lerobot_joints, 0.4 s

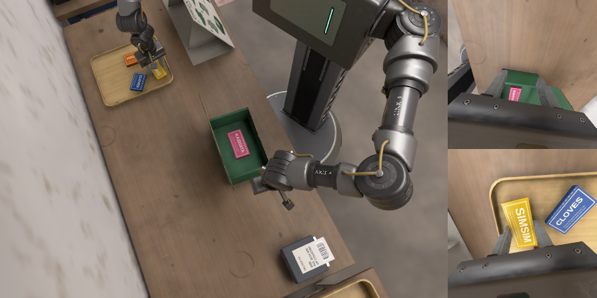R joints 70 66 -124 96 -39 -13 44, 350 -505 26, 0 -1 -100, 96 -28 0, 44. L joints 90 27 -119 102 -53 -3 41, 494 170 161, 0 -16 -99, 85 -52 9, 61. Torso joints 866. Base. Camera 760 319 1325, -23 -27 -94, -65 76 -6
{"right_j1.pos": 70.1, "right_j2.pos": 65.6, "right_j3.pos": -123.9, "right_j4.pos": 96.2, "right_j5.pos": -38.8, "right_j6.pos": -13.2, "right_j7.pos": 43.6, "right_grip.pos": 40, "left_j1.pos": 89.7, "left_j2.pos": 27.2, "left_j3.pos": -118.5, "left_j4.pos": 101.8, "left_j5.pos": -52.8, "left_j6.pos": -3.2, "left_j7.pos": 40.6, "left_grip.pos": 55, "t1.pos": 866.1, "forward.pos": 0.0, "left.pos": 0.0, "turn_left.pos": 0.0}

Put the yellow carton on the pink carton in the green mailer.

{"right_j1.pos": 73.4, "right_j2.pos": 68.0, "right_j3.pos": -122.8, "right_j4.pos": 99.8, "right_j5.pos": -43.1, "right_j6.pos": -13.6, "right_j7.pos": 44.4, "right_grip.pos": 35, "left_j1.pos": 89.7, "left_j2.pos": 27.1, "left_j3.pos": -118.5, "left_j4.pos": 101.6, "left_j5.pos": -52.8, "left_j6.pos": -3.1, "left_j7.pos": 40.5, "left_grip.pos": 55, "t1.pos": 866.2, "forward.pos": 0.1, "left.pos": 0.0, "turn_left.pos": 0.0}
